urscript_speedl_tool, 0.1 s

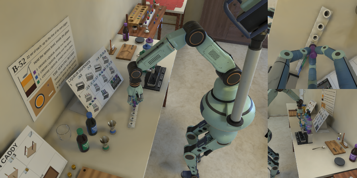R 8 983 936, 0 100 0, -96 0 27, 11, tips 0 -12 145, 13 8 146, -11 7 146. Base. Camera 1094, 0 68 73, 100 0 0

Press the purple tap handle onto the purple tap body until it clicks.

speedl(in_tool([-0.194, -0.080, -0.186, 0.00, 0.00, 0.00]), a=5)
rq_move(205)
set_thumb([0.000, 0.000, 0.000])
set_index([0.000, 0.000, 0.000])
set_middle([0.000, 0.000, 0.000])
set_base([0.000, 0.000, 0.00])
